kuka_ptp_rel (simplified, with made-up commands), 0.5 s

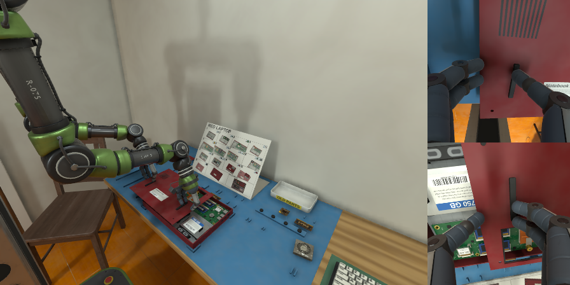R joints 2 -2 81 -34 -80 -86, 440 -278 74, 0 11 -99, -1 99 11, 36, tips 0 -28 145, 12 25 147, -12 25 147. L joints -19 2 75 47 -67 94, 440 9 75, 0 -9 -100, 1 -100 9, 36, tips 0 26 145, 12 -27 146, -12 -27 146. Torso joints 838. Base. Camera 30 -803 652, 67 62 -41, 68 -74 0

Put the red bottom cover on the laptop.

R: PTP_REL {A1 11.20, A2 2.95, A3 -3.57, A4 0.18, A5 6.82, A6 -8.96}
R: GRIP(21.1)
L: PTP_REL {A1 -9.19, A2 6.36, A3 -8.12, A4 -0.31, A5 7.75, A6 5.40}
L: GRIP(21.0)
